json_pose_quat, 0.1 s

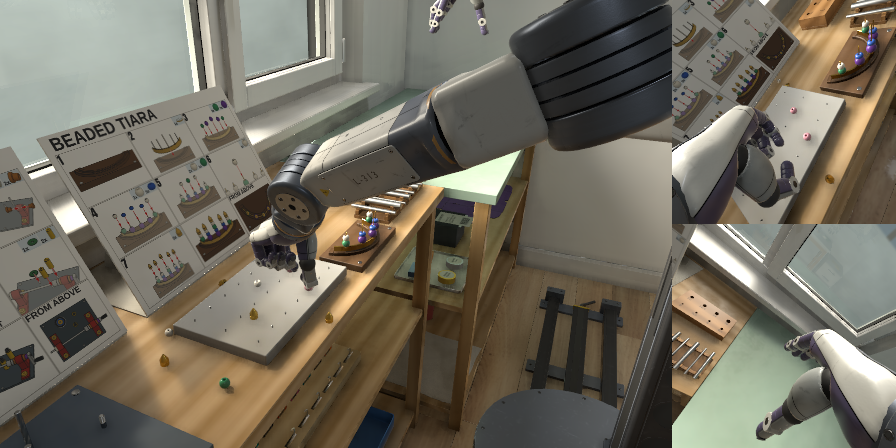R 431 -281 356, 0 0 -100, 100 0 0, 96, tips 15 -12 123, 21 106 124, 4 106 125, -13 107 122, -28 104 102. L 459 412 67, -5 -9 -100, -84 54 0, 11, tips 18 -29 107, 18 -66 108, 6 -43 74, -10 -41 66, -22 -39 60. Base. Camera 113 969 475, 41 -80 -44, -89 -45 -1
{"right": {"position": [0.431, -0.281, 0.356], "rotation": [0.000, -0.707, -0.707, 0.000], "gripper": 0.096, "thumb": [0.015, -0.012, 0.123], "index": [0.021, 0.106, 0.124], "middle": [0.004, 0.106, 0.125], "ring": [-0.013, 0.107, 0.122], "little": [-0.028, 0.104, 0.102]}, "left": {"position": [0.459, 0.412, 0.067], "rotation": [0.043, 0.478, -0.877, 0.025], "gripper": 0.011, "thumb": [0.018, -0.029, 0.107], "index": [0.018, -0.066, 0.108], "middle": [0.006, -0.043, 0.074], "ring": [-0.010, -0.041, 0.066], "little": [-0.022, -0.039, 0.060]}, "base": [0.000, 0.000, 0.000]}

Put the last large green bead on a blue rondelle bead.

{"left": {"position": [0.463, 0.471, 0.060], "rotation": [0.042, 0.483, -0.874, 0.025], "little": [-0.021, -0.039, 0.060]}}
